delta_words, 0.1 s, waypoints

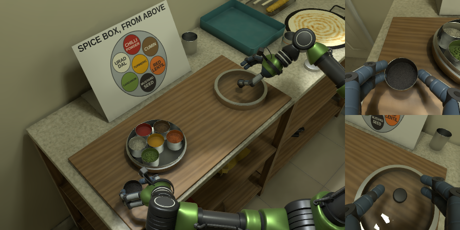R 259 883 964, -69 64 34, 28 -20 94, 62, tips 0 -40 145, 12 39 146, -12 39 147. L -119 929 515, -62 63 47, 68 12 73, 51, tips 0 34 145, 12 -34 146, -12 -35 146. Camera 990, -1 76 65, 100 1 0

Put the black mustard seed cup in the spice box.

R right 0 tipaway 0 open 1t500500500m500501500 L right 1 up 31 tipaway 0 close 25t500482496i500514498m500517497
